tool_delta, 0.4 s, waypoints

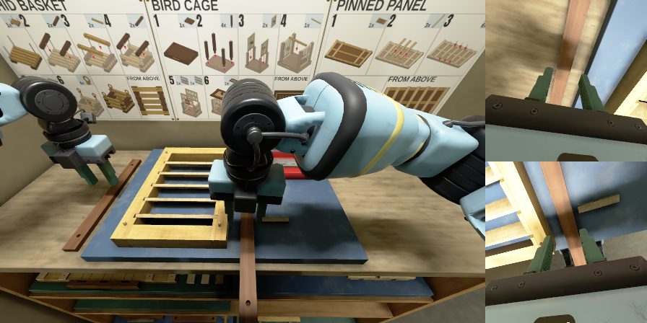R 4 300 197, -2 100 2, 100 2 -7, 44. L -357 324 317, 0 100 -1, 100 0 -1, 44. Base. Head -1 40. Camera 386, 0 64 77, 100 0 0

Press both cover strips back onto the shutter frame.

R495507500497498493500 L500500500 B500500500
